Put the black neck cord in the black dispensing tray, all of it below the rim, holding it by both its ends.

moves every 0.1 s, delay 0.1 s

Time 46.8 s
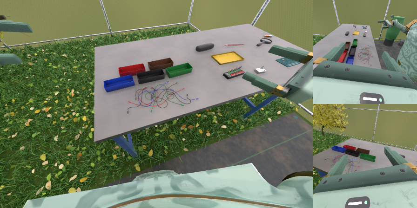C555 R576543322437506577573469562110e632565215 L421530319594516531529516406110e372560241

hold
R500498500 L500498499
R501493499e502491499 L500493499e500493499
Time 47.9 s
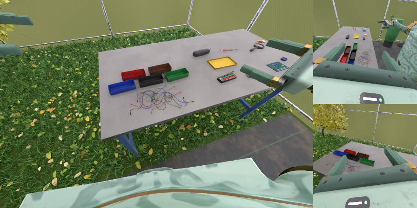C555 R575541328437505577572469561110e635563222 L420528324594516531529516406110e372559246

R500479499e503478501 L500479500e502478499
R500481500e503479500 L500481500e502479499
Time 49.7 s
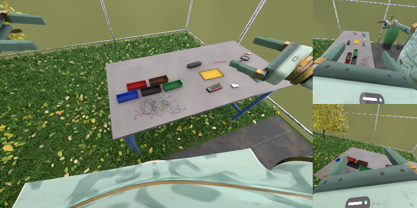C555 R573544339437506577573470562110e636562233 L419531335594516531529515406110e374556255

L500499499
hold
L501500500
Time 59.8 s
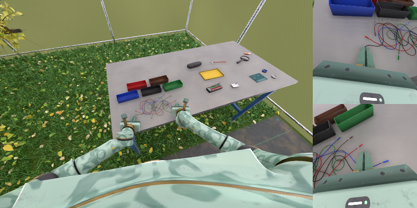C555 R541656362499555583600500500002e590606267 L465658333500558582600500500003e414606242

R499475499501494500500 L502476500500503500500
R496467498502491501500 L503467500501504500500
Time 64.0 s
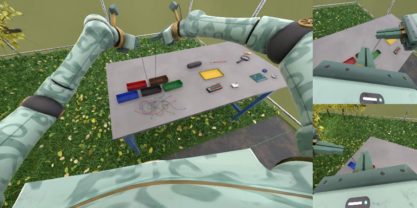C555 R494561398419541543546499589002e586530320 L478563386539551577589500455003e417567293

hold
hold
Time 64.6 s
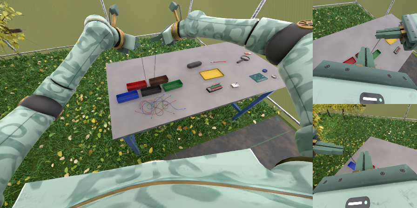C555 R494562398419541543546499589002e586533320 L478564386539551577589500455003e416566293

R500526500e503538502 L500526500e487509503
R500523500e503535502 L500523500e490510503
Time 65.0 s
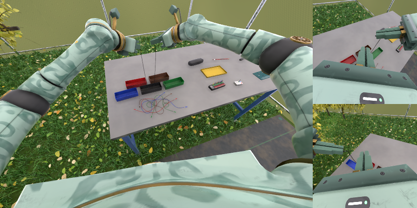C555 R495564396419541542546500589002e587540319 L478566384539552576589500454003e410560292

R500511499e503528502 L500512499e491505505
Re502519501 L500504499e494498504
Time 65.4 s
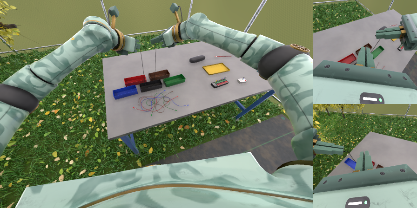C555 R495561394419541542546500589002e589543317 L479563382539552576589500454003e407554292

hold
hold
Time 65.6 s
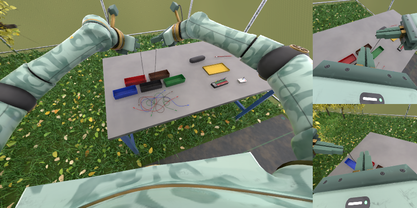C555 R495561394419541542546500589002e589543318 L479563382539552576589500454003e407554292

hold
hold
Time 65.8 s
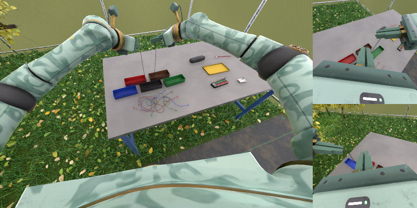C555 R495561394419541542546500589002e589543318 L479563382539552576589500454003e407554292

L501499499501500500500
hold
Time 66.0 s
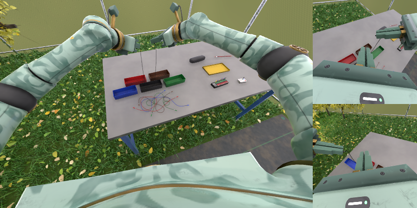C555 R495561394419541542546500589002e589543318 L479563382540552576589500454003e407554292

R500503499 L500503499
R500508499 L500508499
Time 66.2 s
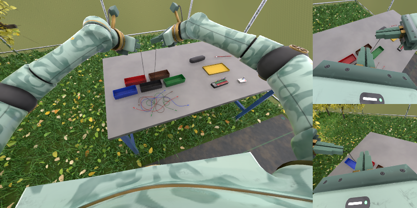C555 R495561394419541542546500589002e589543318 L479563382539551576589500454003e407554292

R500517500499500498500 L500516500499500501500
R499525500499500497500 L501525500498500501500
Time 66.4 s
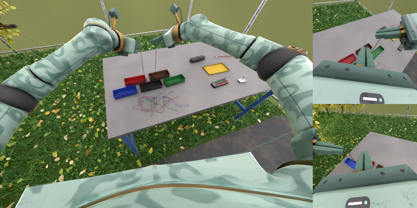C555 R495563394419541542546500589002e589544318 L479565382540551576589500454003e407555292

R499535500498500496500 L501536501498500501500
R500544499497500495500 L501544501498500501500
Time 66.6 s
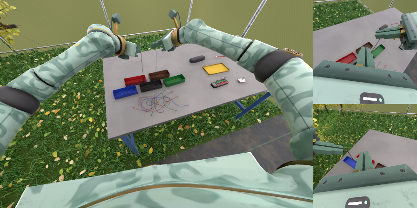C555 R495569394420544542546500589002e588546318 L479571382539553575589500454003e407558291

R500549500498500495500 L502548500498500501500
R499551499497500495500 L502550500497499502500
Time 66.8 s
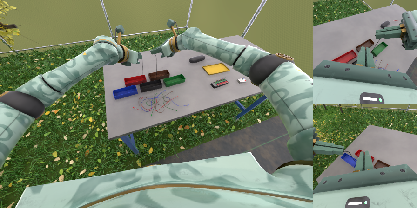C555 R495578394422548541546500589002e586550318 L479580382539554574589500454003e408562290

R500551499497500494500 L502551500497500502500
R500551499497500494500 L502551500497500501500
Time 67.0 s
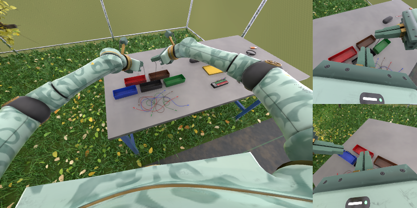C555 R494590394424551539546500589002e583555317 L480592382538557573589500454003e410566289

R499549499497500495500 L502549501498500501500
R500546499498500495500 L501545502498500502500
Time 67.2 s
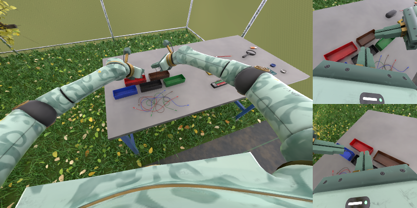C555 R494601394426555538546500589002e579560317 L480603383537559572589500454003e413570288

R501542499498501495500 L501541502497500502500
R501537498498501495500 L500537502497500502500
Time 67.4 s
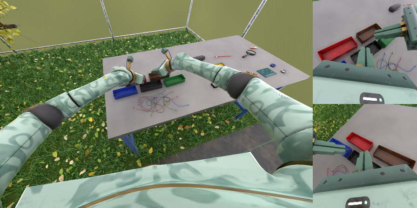C555 R494612394428559537545500589002e575564316 L480614383537560571589500454003e416573288

R501531497498500496500 L500532503497500502500
R501527496498500496500 L499527504497500502500
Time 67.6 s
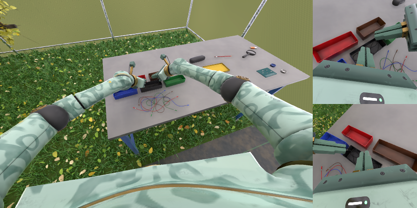C555 R494621394430562536546500589002e571568315 L481622384536562569589500454003e419575288

R501522497 L499521504
R500518497499500498500 L500517503498500501500
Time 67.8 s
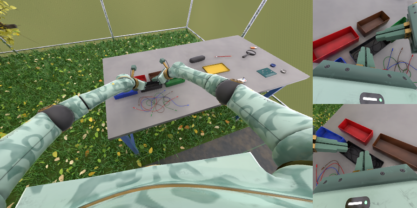C555 R494627393432564535546500589002e567570314 L480629385535565568589500454002e422576289

R500512498499500498500 L499512502
R500507498 L499507501499499501500
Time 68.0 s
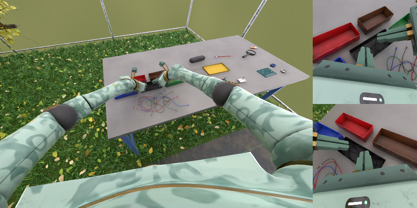C555 R494631393433565535546500589002e565572313 L480633386535566567589500454003e425576290

R501504499 L500504500
R500501499
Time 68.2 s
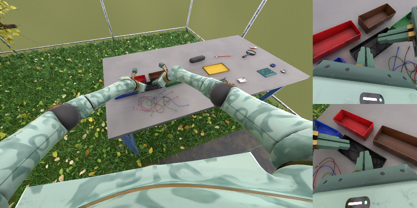C555 R495633392434566534546500589002e564572313 L480635386534566567589500454003e427576290

hold
hold
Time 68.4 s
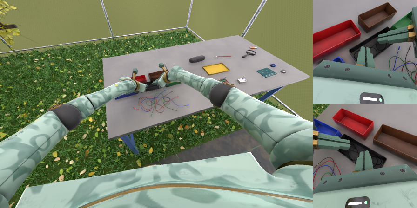C555 R494634392433566534546500589002e563572313 L480635386533567567589501455003e427576290

hold
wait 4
R500499499500500500510 L500499500500500500510
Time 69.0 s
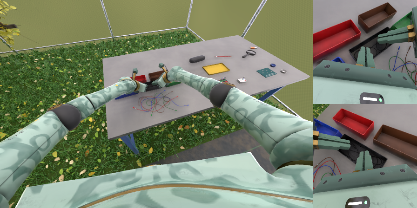C555 R494633392434566534546500589002e563572313 L480635386533567567589501455003e427576290

hold
hold
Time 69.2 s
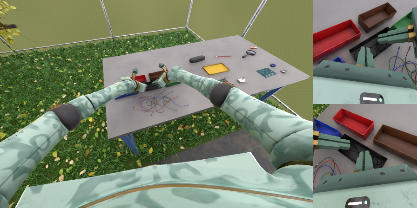C555 R495633392434566534546500589012e563572313 L480635386533567567589501455007e427576290

R500499500
R500498500 L500498499
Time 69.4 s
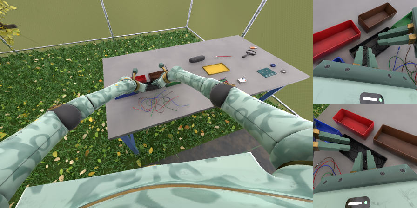C555 R495633392434566534546500589012e564572313 L480635386533567567589501455013e427576290

R500495499 L500495499
R501490499500500500503 L499491499e496501498
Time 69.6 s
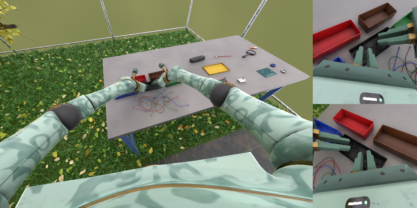C555 R494633392434566534546500589012e563572313 L480635386534567567589501455013e427576290

R502483500501500501500e515489504 L499484498501500499503
R504477500501500501511 L497478496502500499514
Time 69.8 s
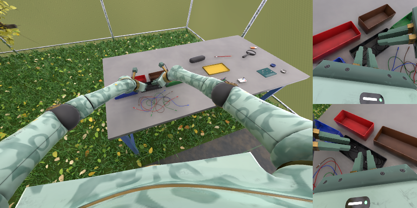C555 R495631392434566534546500589015e565571314 L480633386533567567589501455013e426576290

R510474497501500502500 L492473493502500499500
R517472495501500503520 L488472488502500498520
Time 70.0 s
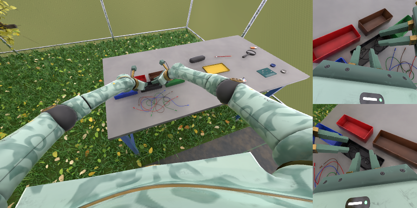C555 R495626392433566535546500589026e570568315 L479628385534565568589501455027e423576289

R524471494501500504500 L484472482503500498500
R527472494502500504517 L481472479504501498517
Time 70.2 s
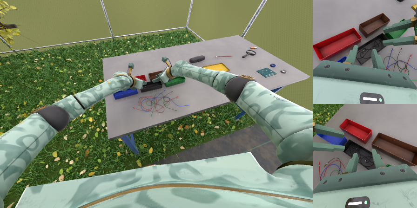C555 R499620391432564536546500589047e577565315 L477622383535564569589500455047e417575287

R526473494502500503500 L481474480503501498500
R523477495501499503506 L483478483502500498506
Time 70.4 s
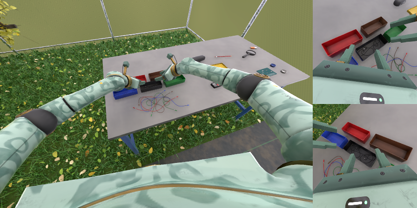C555 R505614390430561537547500588064e586563314 L473616378536561570589501454064e408575284

R517484496 L488484488502500499500
R510490497 L493491493
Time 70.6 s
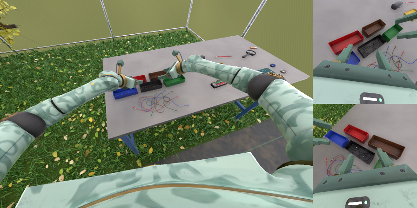C555 R510609389429560537546500589070e592561312 L469611374536560572589500455070e403573280

R504495499501500501500 L498496497
hold
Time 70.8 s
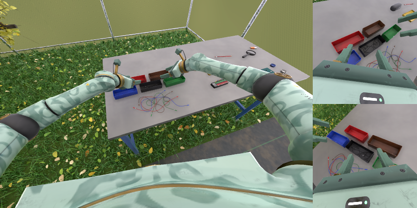C555 R513607389428559537546500589070e595560311 L467609373537559572589501454070e400573279

hold
hold
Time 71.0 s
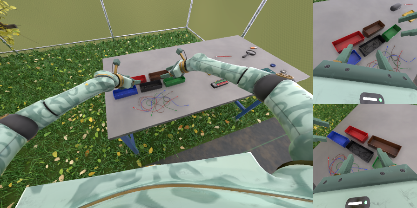C555 R513607388428558538546500589070e596560311 L467609373537559572589501454070e400573279

hold
hold
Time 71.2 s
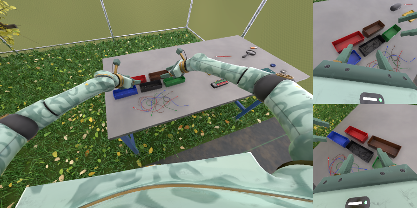C555 R513607388428558538546500589070e596561311 L467609373537559572589501454070e400573279

hold
hold
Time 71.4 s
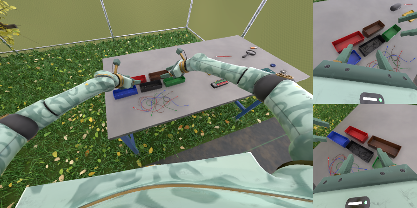C555 R513607389428558538546500589070e596561311 L467609373537559572589500454070e400573279

hold
hold
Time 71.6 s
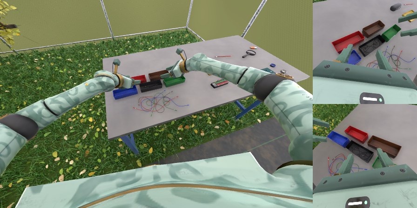C555 R513607389428558538546500589070e595561311 L467609373537559572589501454070e400573279

hold
hold
